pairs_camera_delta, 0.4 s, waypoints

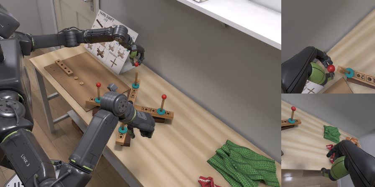R -3 147 883, -10 73 67, 94 -15 30, 22, tips 15 21 124, 15 73 125, 7 44 74, -9 40 66, -21 39 59. L -24 -169 1336, -11 73 68, -83 31 -47, 18, tips 15 -29 124, 24 -63 125, 6 -61 125, -10 -42 56, -22 -42 51. Base. Camera 1023, 9 -73 -67

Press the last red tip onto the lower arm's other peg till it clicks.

R: position x=+0 y=+0 z=+0 grip=-1 thumb thumb_x=+1 thumb_y=+0 thumb_z=+0 index index_x=+0 index_y=+0 index_z=+0 middle middle_x=+0 middle_y=+0 middle_z=+0 ring ring_x=+0 ring_y=+0 ring_z=+0 little little_x=+0 little_y=+0 little_z=-1 | L: position x=+9 y=+18 z=+0 rotation rx=+0.1 ry=+0.4 rz=-0.1 grip=-14 thumb thumb_x=+1 thumb_y=-9 thumb_z=-3 index index_x=-2 index_y=+5 index_z=-2 middle middle_x=+0 middle_y=+4 middle_z=-2 ring ring_x=+0 ring_y=+0 ring_z=+0 little little_x=+1 little_y=+1 little_z=+1 | base forward=+0 left=+0 turn_left=+0.0
